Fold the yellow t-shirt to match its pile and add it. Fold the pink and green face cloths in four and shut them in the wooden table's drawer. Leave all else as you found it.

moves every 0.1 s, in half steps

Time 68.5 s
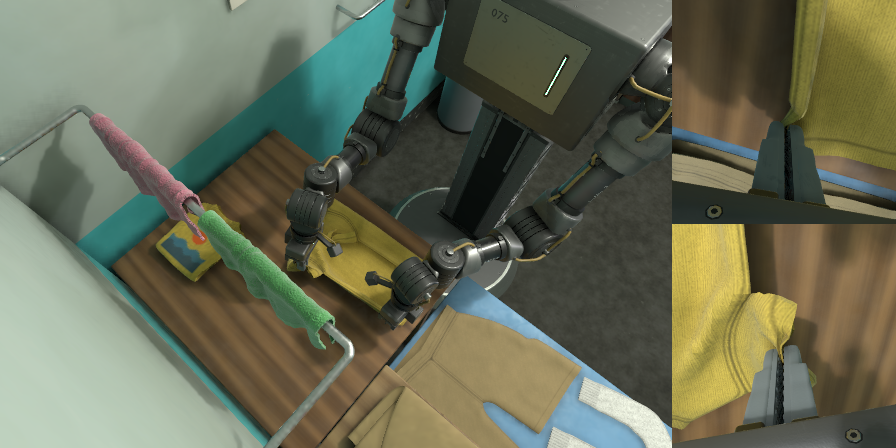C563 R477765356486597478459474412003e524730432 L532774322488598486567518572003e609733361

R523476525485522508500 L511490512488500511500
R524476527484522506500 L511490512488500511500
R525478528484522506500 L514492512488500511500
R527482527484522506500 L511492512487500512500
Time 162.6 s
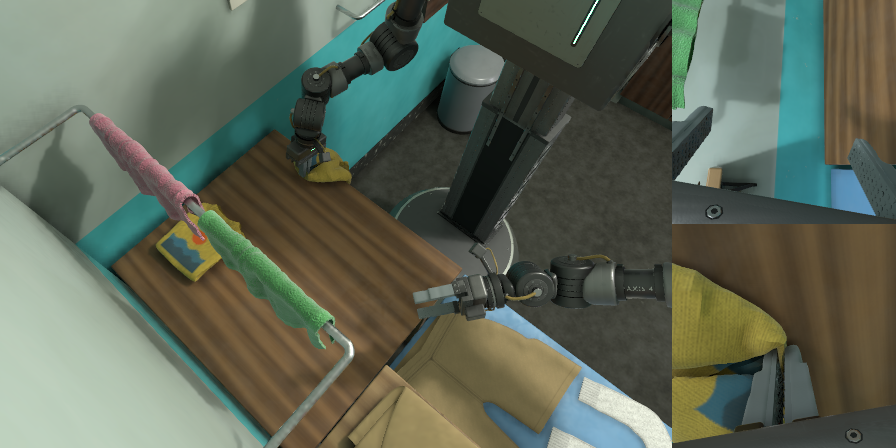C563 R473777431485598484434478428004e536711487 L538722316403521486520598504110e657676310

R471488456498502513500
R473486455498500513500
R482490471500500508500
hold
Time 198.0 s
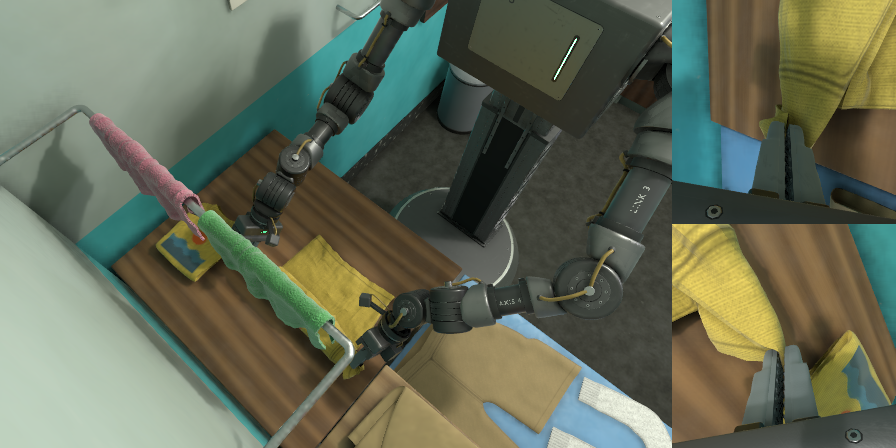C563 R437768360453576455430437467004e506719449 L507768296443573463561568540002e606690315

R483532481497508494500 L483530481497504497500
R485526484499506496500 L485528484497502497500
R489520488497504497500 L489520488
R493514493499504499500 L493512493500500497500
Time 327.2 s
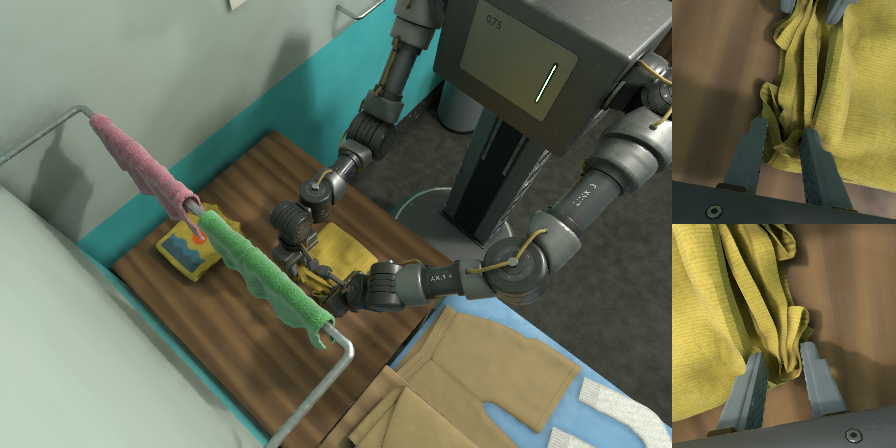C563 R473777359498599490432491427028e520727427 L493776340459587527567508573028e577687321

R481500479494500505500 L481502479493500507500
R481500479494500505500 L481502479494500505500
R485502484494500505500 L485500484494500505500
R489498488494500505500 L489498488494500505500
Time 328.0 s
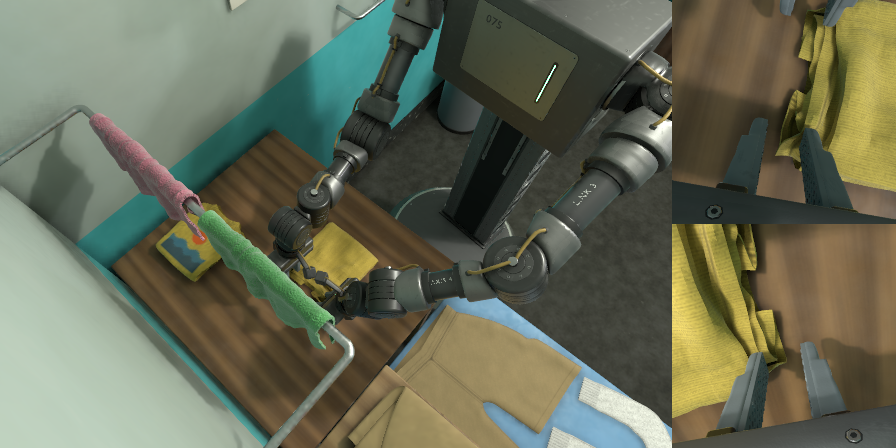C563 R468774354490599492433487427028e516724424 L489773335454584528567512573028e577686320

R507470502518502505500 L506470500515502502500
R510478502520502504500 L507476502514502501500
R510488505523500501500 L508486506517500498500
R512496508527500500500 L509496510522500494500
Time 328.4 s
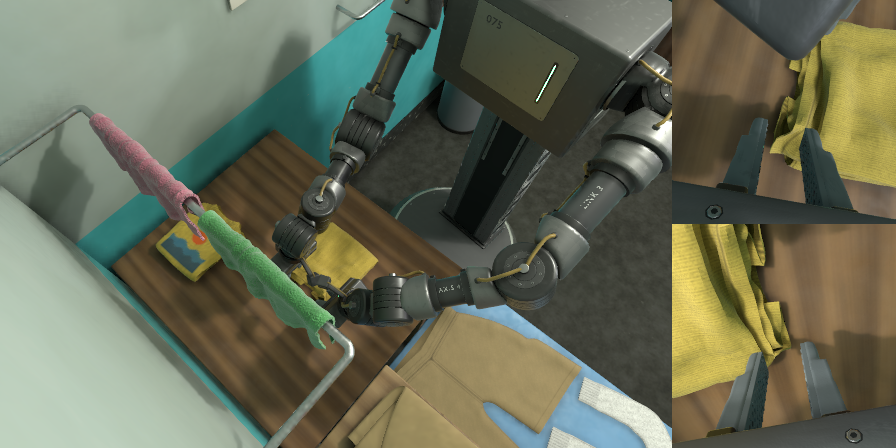C563 R470769355487599507432496426028e513718420 L491768336454580538567504574028e579685317

R514502512530500497500 L514506512525500491500
R515504514528500499500 L515508516523500493500
R509502510518500500500 L511506512514500495500
hold
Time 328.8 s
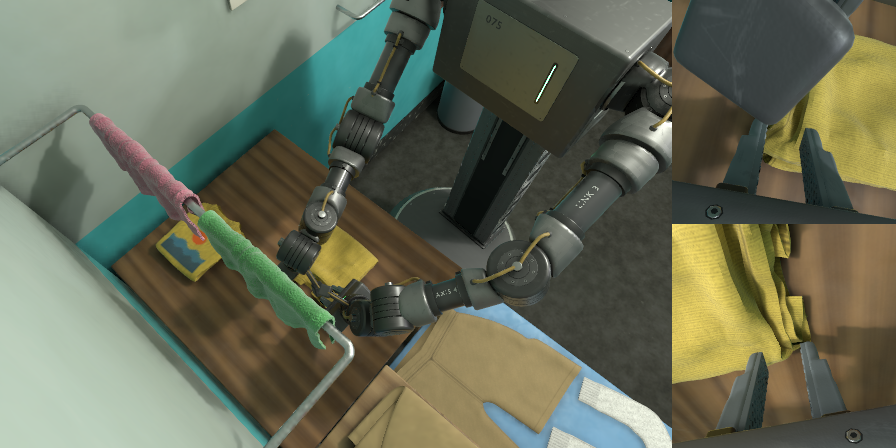C563 R473770357488596525432510427028e512712414 L493769339458576549567490573028e578687320

R501500501
hold
hold
hold
hold
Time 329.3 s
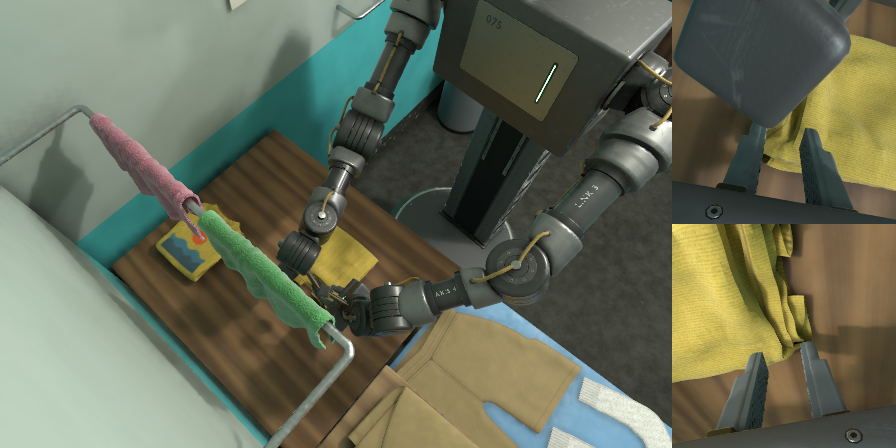C563 R473770357488596525432511427028e512712414 L493769339458576550567489573028e578687320

R503498500
hold
hold
hold
R503504506500498503512 L501504507500500500512
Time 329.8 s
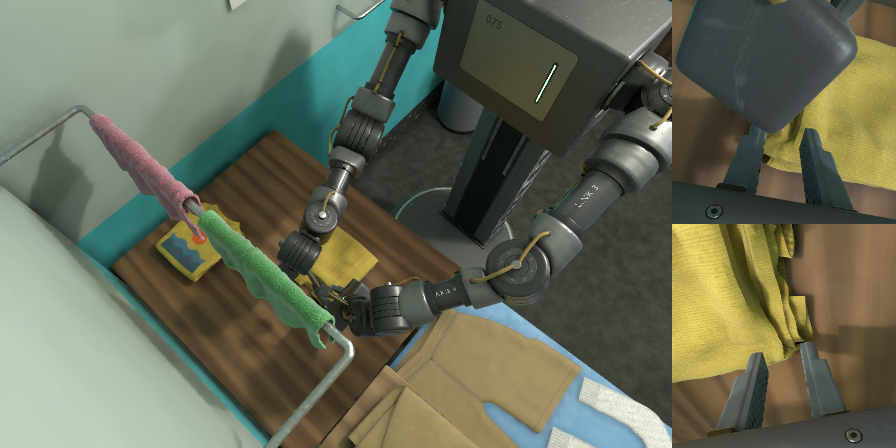C563 R473770357488596525432511427028e512712414 L493769339458576550567489573028e578687320

R504506510 L501506513500500503500
R505510512501500504500 L502508514500500506500
R504508510500500506500 L502508514500500506500
R505512509501500507500 L502512511498500504500
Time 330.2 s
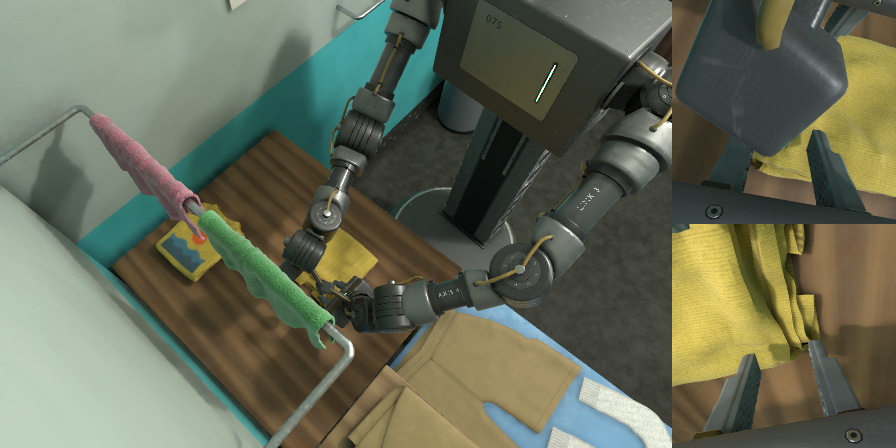C563 R474772359485595525433509427040e512715417 L493771341456575549567491573040e580689319

R504512507 L501512510498500504500
R503512506500500503500 L501512507
R503512506 L503514506
R501514504 L503514503
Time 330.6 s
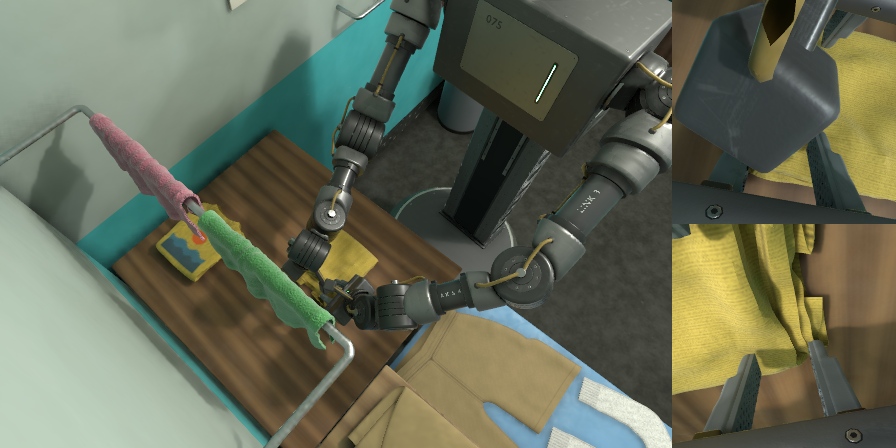C563 R475774361482595526432507427040e513717419 L494774343455574549568493573040e581691319

R501516504 L503516503
R501518501 L503516503
R501516501 L501516501
R501510501 L500510500
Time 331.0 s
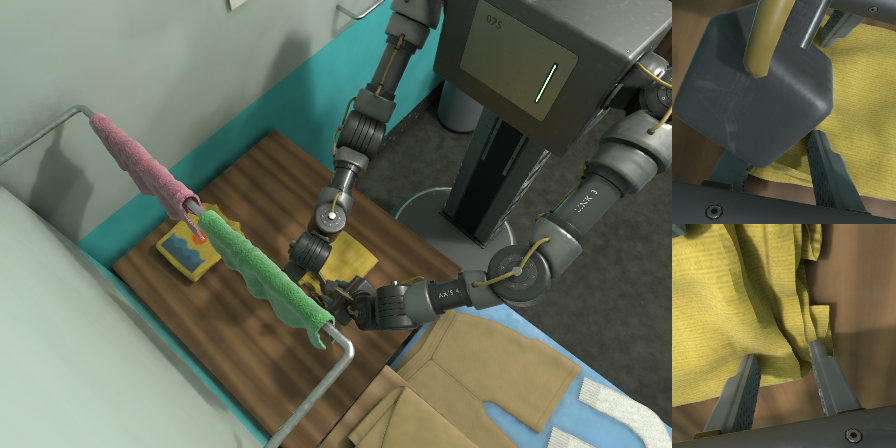C563 R475778361482595526432507427040e514718419 L494777343455574549568493573040e581693321

hold
R500500500
hold
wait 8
R500502500
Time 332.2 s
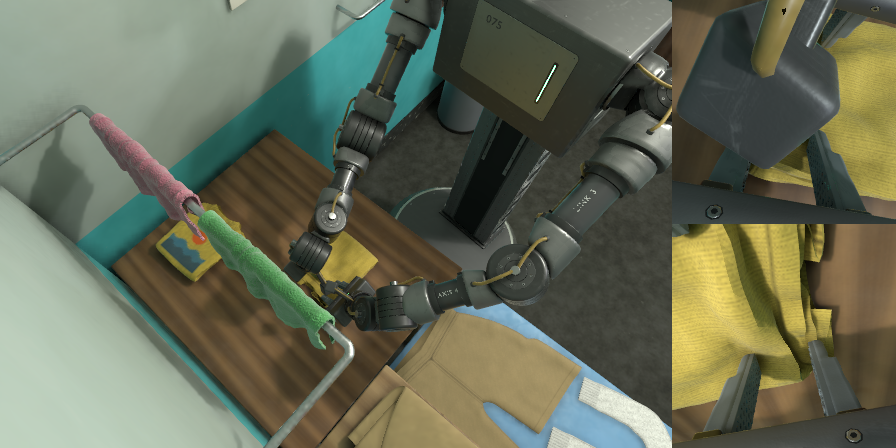C563 R475778361482595525432507427040e514718419 L494777343455574549568493573040e580694321

R499504501 L500502503
R499506501 L498504504
R500506503 L496506504
R500506503 L496506504
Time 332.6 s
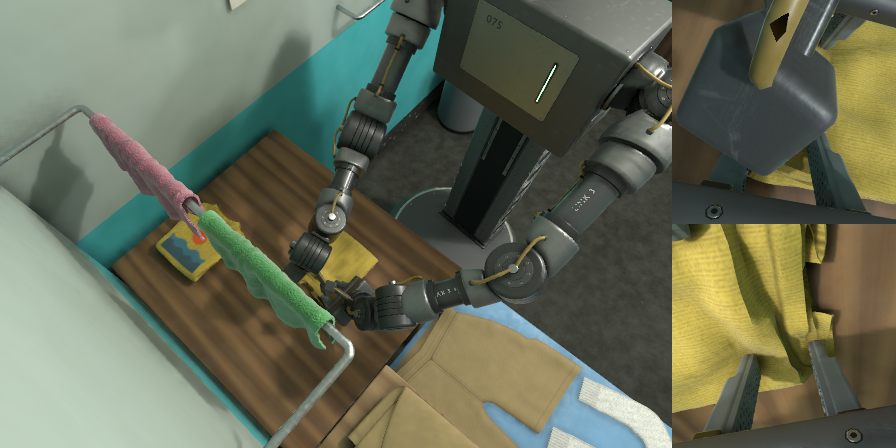C563 R475779361482595525432507427040e514718419 L494778344455574549568493573040e580694322

R499506501
R499504501 L498504504
hold
L499504501
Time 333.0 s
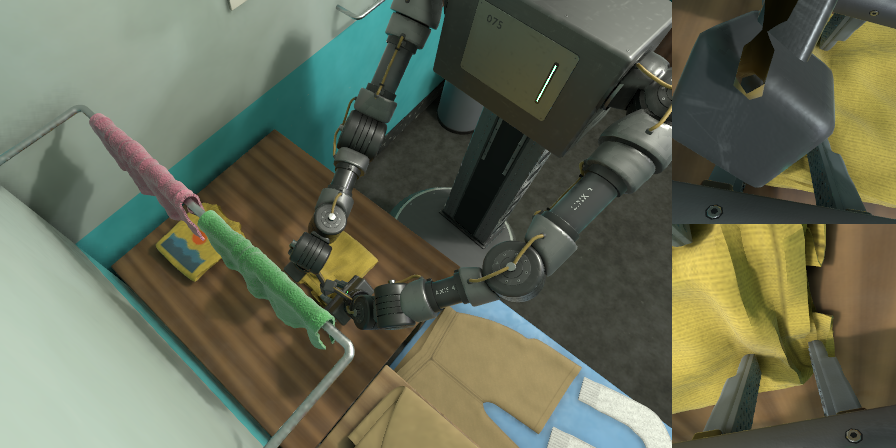C563 R475780361482595525432507427040e514718419 L493779345455574549568493573040e579695323

R499504501
L499502501
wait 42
R500506503 L499504501
L497504503
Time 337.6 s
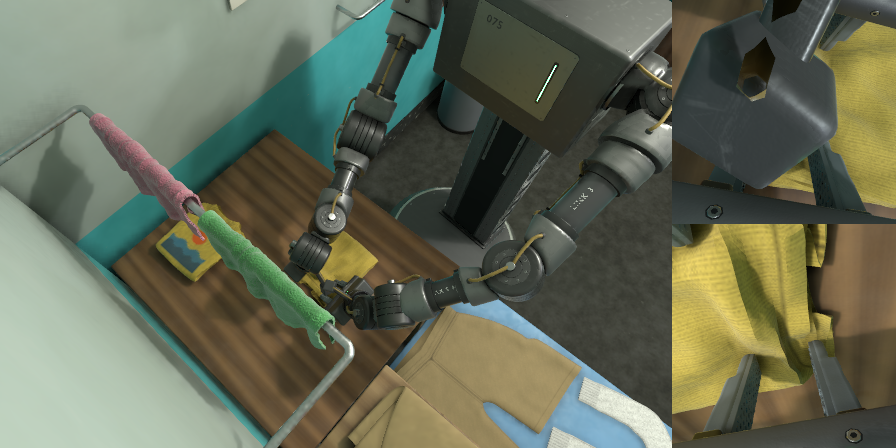C563 R475780362482595525432507427040e514718419 L493779345455574549568493573040e579695323

R497506503 L497504503
hold
L499506501
R500508503
hold
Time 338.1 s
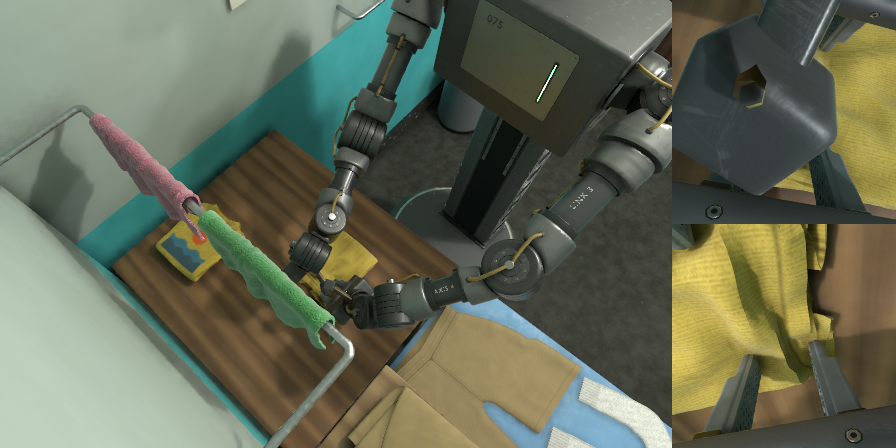C563 R475780362482595525432506427040e514718419 L493779345454574549568493573040e579695324

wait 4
R497506503501500499490 L499506501500500500490
hold
R500508503
L499506501
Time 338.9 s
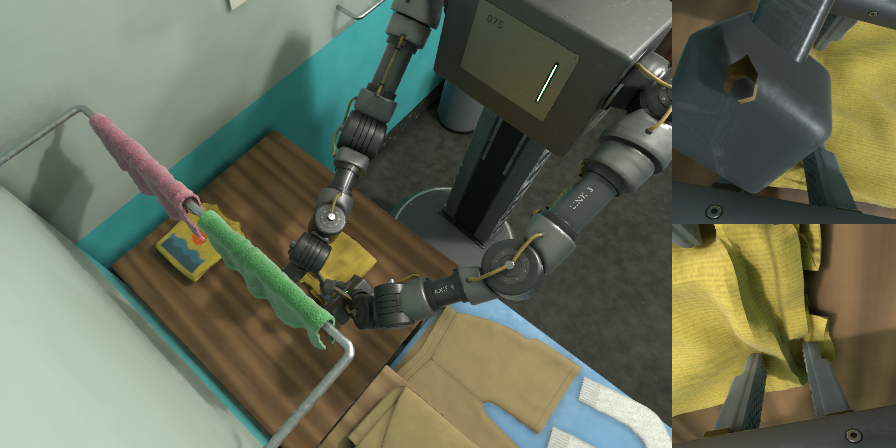C563 R475780362482595525432507427031e514718419 L493779345454574549568493573031e579695324

L497506500
hold
R499508501 L497508500
hold
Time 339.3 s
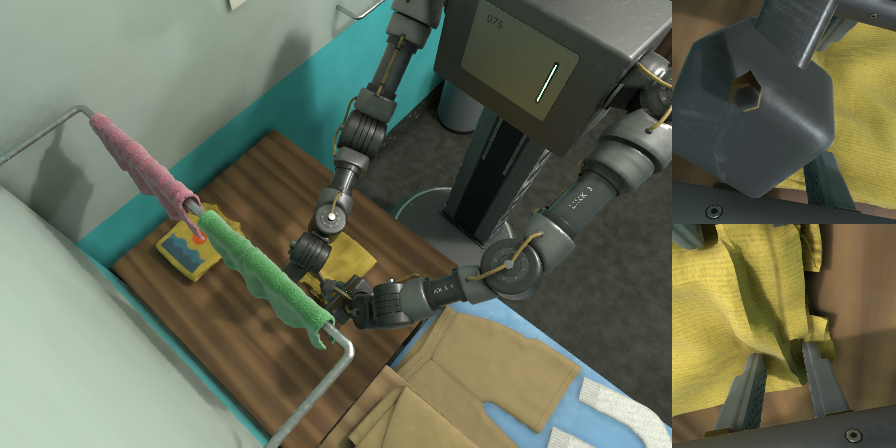C563 R475780362482595525432507427031e514718419 L493779345454574549568493573030e578695324

hold
hold
hold
R499508501500500500490 L497508500499500499490
hold
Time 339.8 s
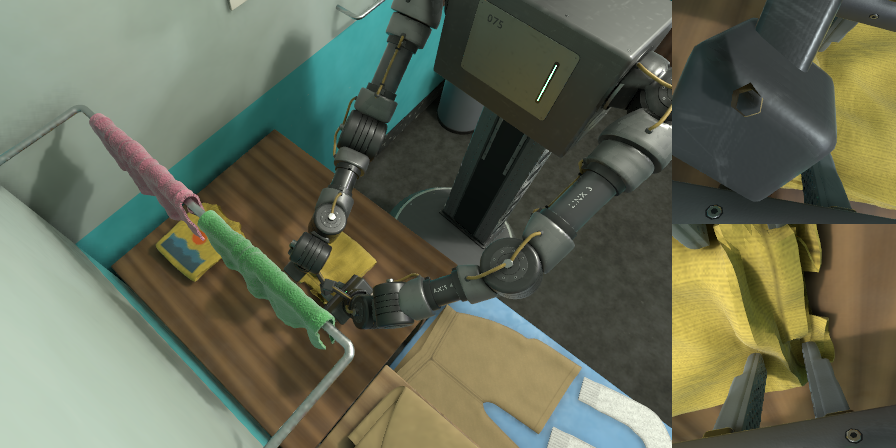C563 R475780362482595525432506427028e514718419 L493779345455574549568493573022e578695325

hold
R499508501501500499497
L499508499500500500500
hold
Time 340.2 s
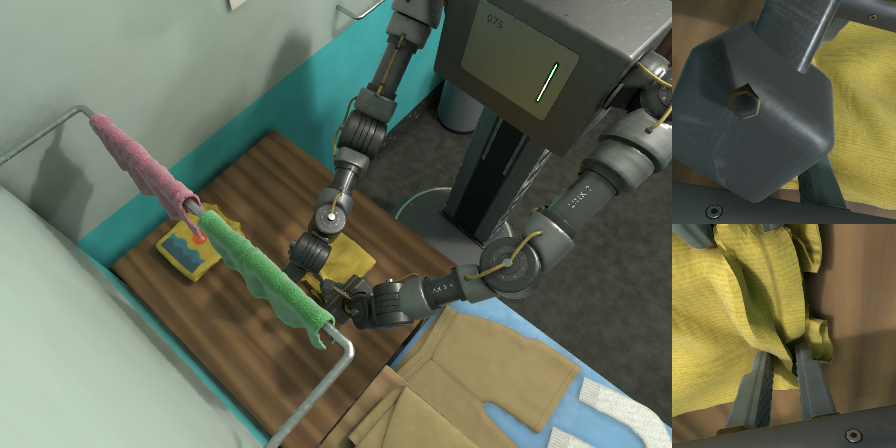C563 R475780362482595525432507427020e514718419 L493779345455574550568493573022e578695325

hold
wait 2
R499508501500500500490 L499508499499500499490
R499508501500500500490 L499508499499500499490
R497508503500500500491 L497508500499498499490
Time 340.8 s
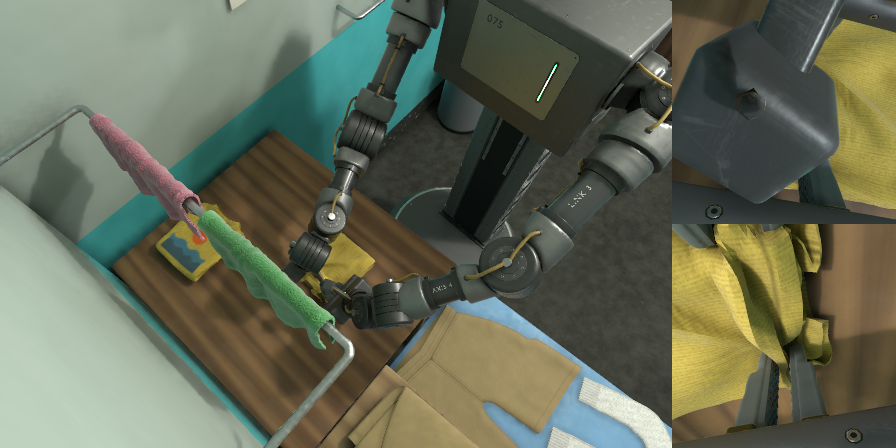C563 R475780362482595525433507426011e514718419 L493779345455574550568493573014e578695325

R497510503500500500495
R499508501501500499495 L500508500500500500494
R500508503 L500508500500500500494
L499510499
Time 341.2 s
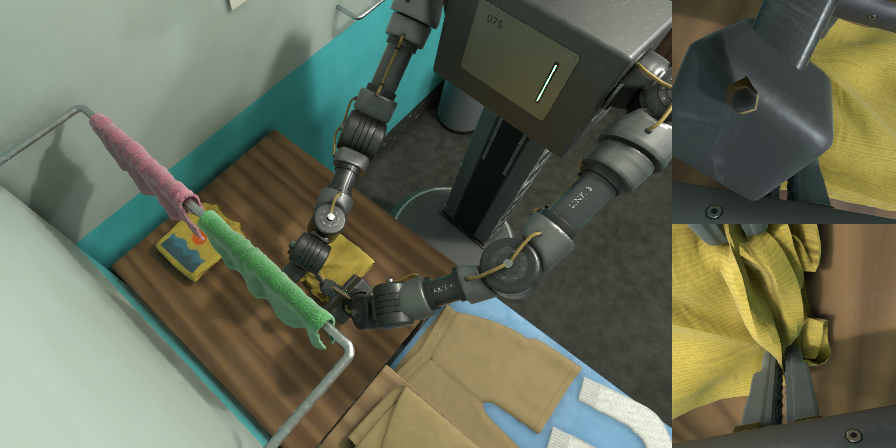C563 R474780362482595525433507426005e514718419 L493779345454574550568493573007e578695325

hold
R500510503500500500490
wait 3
R500508503
hold
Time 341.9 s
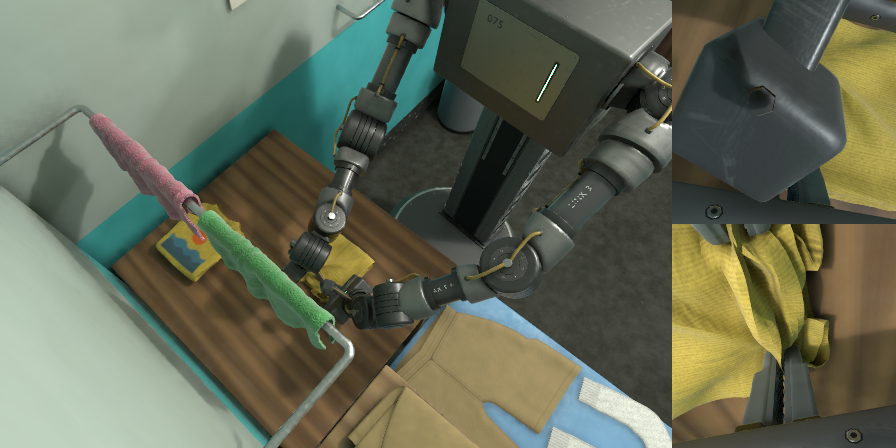C563 R475780362482595525433506426004e514718419 L493779345454574550568493573007e578695325

hold
R499510501
hold
hold
R500508503
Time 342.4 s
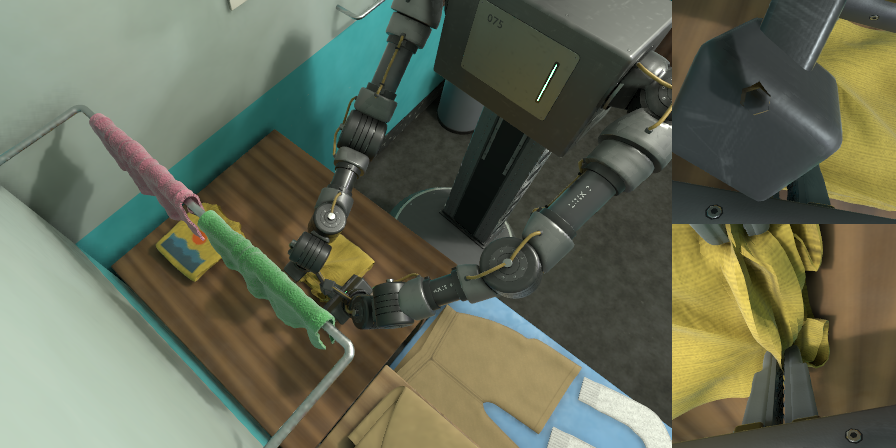C563 R475780362482595525433507426004e514718419 L493779345454574550568493573007e578695325

hold
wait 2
R499510501
L500508500
hold
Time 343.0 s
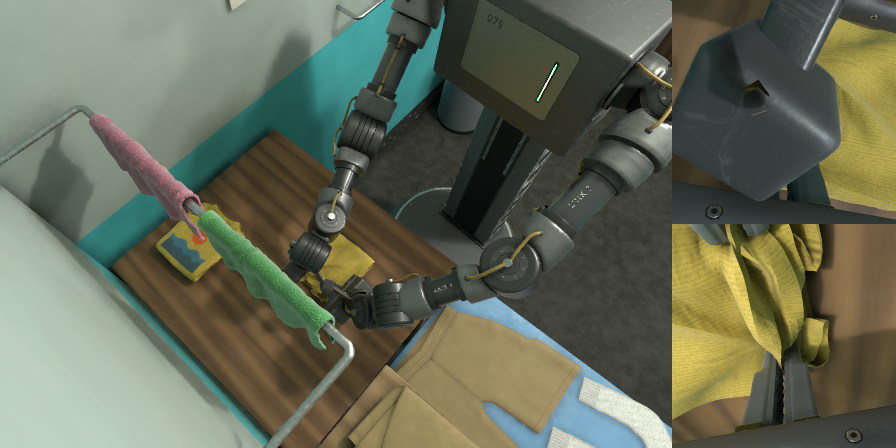C563 R475780362482595525433507426004e514718419 L493779345454574550568493573007e578695325

R500508503
L499510499
hold
hold
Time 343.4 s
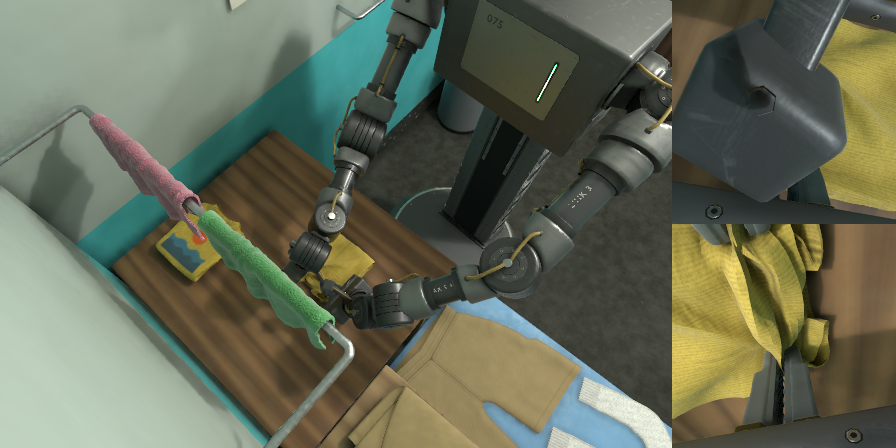C563 R475780362482595525433506426004e514718419 L493779345454574550568493573007e578695325

hold
hold
hold
R499510501
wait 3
R500508503
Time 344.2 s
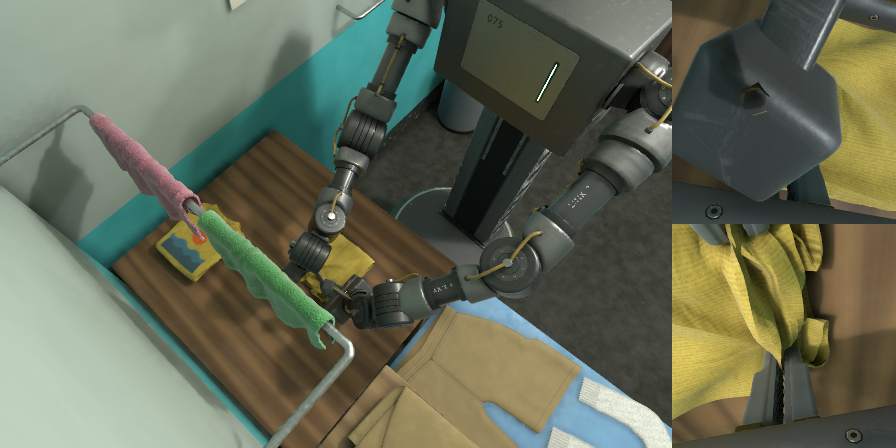C563 R475780362482595525433507426004e514718419 L493779345454574550568493573007e578695325

hold
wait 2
R499510501
hold
hold
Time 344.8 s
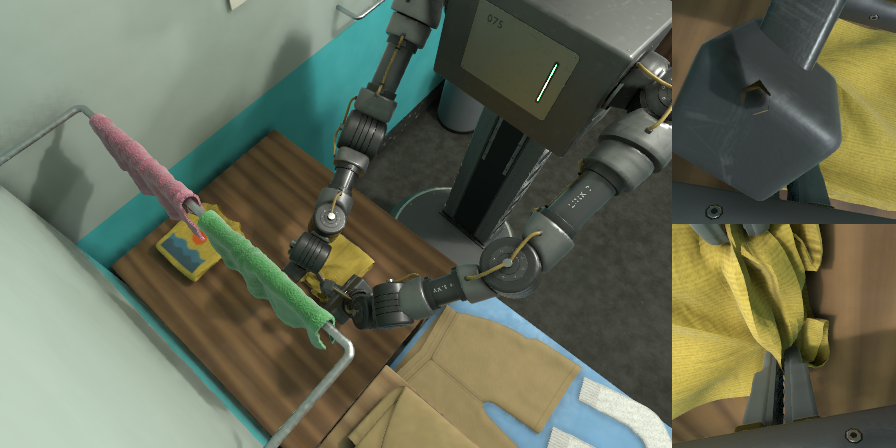C563 R475780362482595525433507426004e514718419 L493779345454574550568493573007e578695325

R500508503
hold
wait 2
R499510501
hold
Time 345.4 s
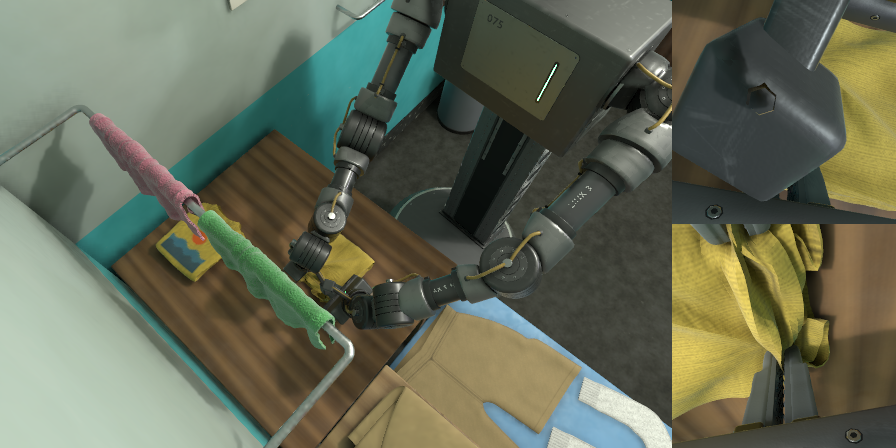C563 R475780362482595525433506426004e514718419 L493779345454574550568493573007e578695325

hold
hold
hold
R500498503500500503500 L500500500496500501500
R501488504497500505500 L501488501493500504500
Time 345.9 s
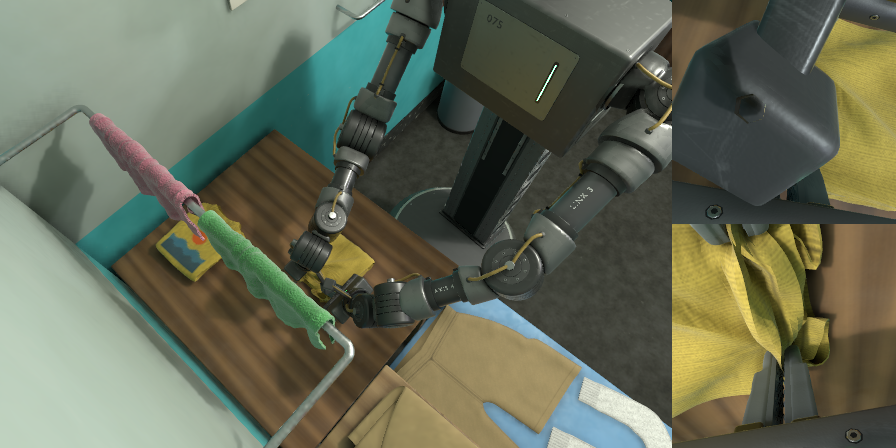C563 R475779362480595525433505426004e514718420 L493779346454574549568494573007e579695324

R503482506494502505500 L503480503491500505500
R504476504493502507500 L504474504493500507500
R504474504493500507500 L505472503493500507500
R504476504494500505500 L504474502493500507500
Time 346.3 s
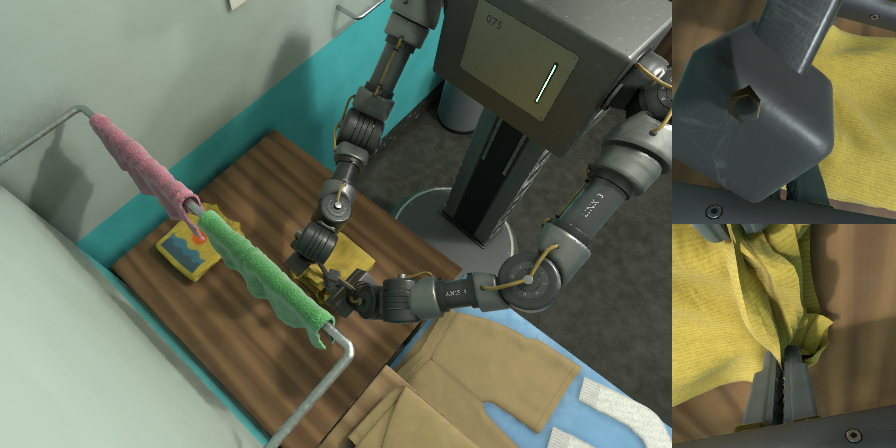C563 R475774363476595520432498426004e513723425 L494773346450575544568502573006e584694317

R503476503494500505500 L501476501493500507500
R503476503493500507500 L503476503493500507500
R504476504494500508500 L503474503493502507500
R504476504495500507500 L503476503493502507500
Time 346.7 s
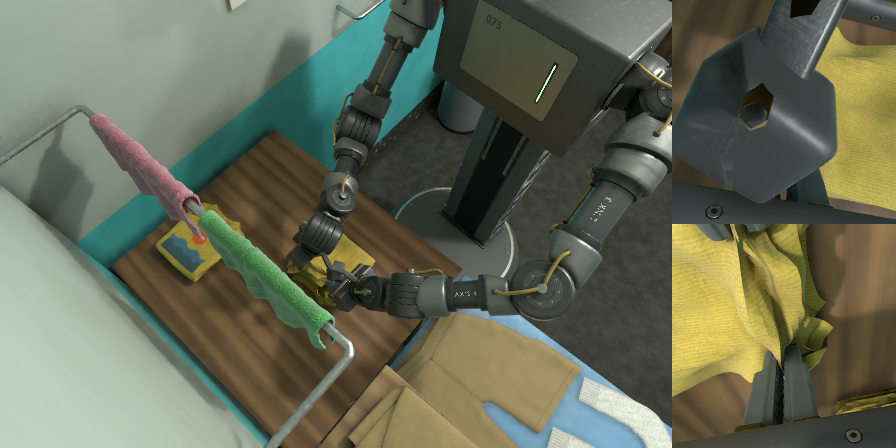C563 R476769363471595515433491427004e512725429 L494768347447574540568509573006e588692313

R501484501497500503500 L503484503
hold
hold
hold
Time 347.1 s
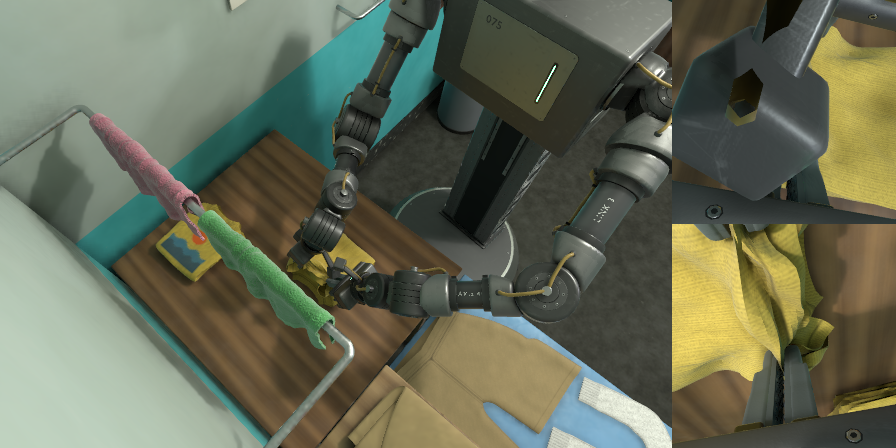C563 R476768364471595515433491427004e511725430 L494767347446574540568511573006e589691312

hold
hold
hold
L500500503
hold
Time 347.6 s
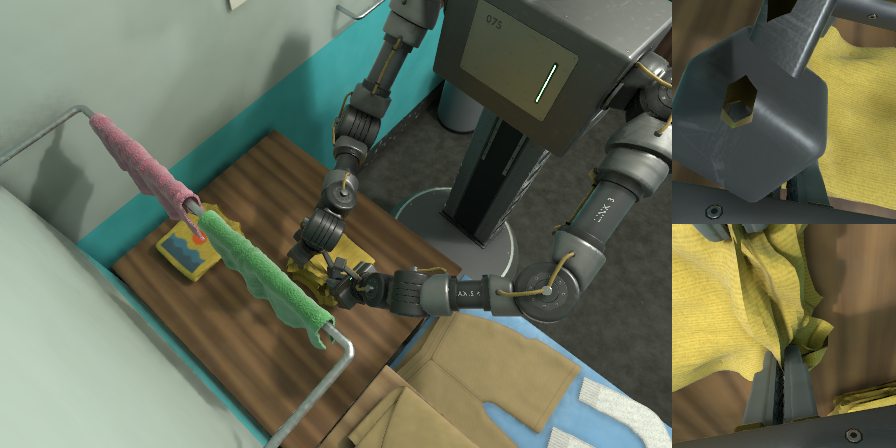C563 R476768364471595515433491427004e511725430 L494767347446574540568511573006e589691312

hold
hold
hold
R512500513490500501500 L512502511493498501500
R523502525483498502500 L523502522486498502500
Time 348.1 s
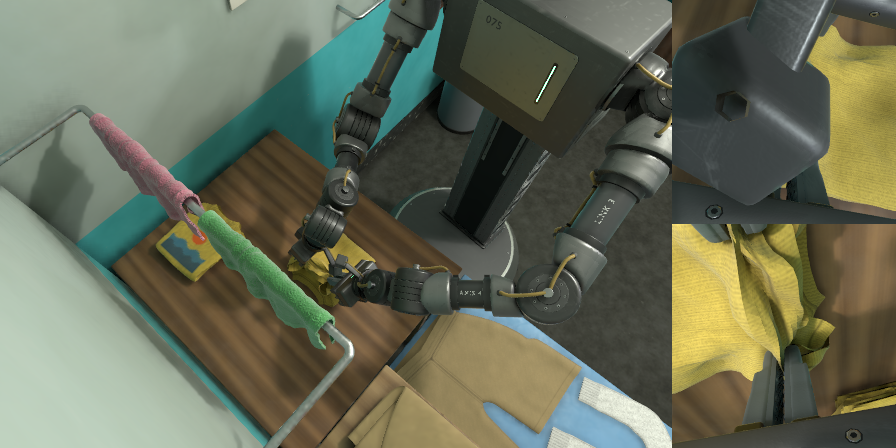C563 R477768365471595510433487427004e511727432 L496767349446575537567513573006e590691312

R529502533480496502500 L530500530483498505500
R528500531480496502500 L528496531483498505500
R530500530480498499500 L528500528483498505500
R528502528480498499500 L527502527484498503500
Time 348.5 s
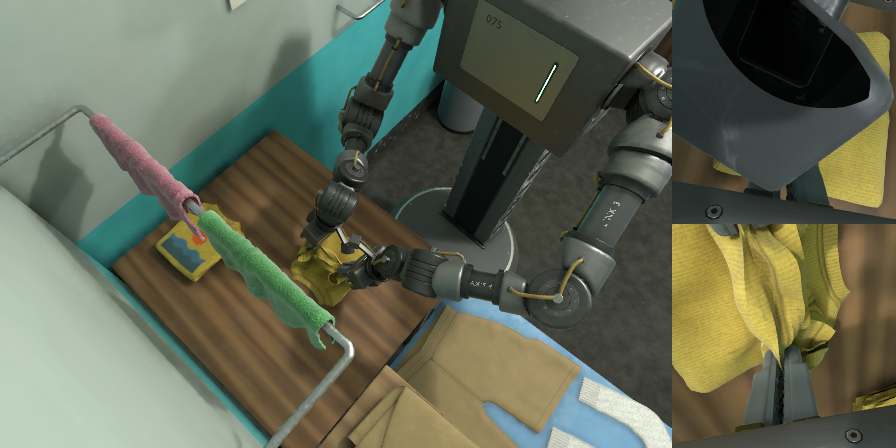C563 R484768372470595495435476428004e515735446 L502767355442577526566525571006e595693309

R527502530480498502500 L528502528484498503500e510504496
R528500531480496502500 L527500530484498506500e504502499
R528500531479496500500 L527500530483496505500e504506502
R525500528482498500500 L527500527484498503500e503510503
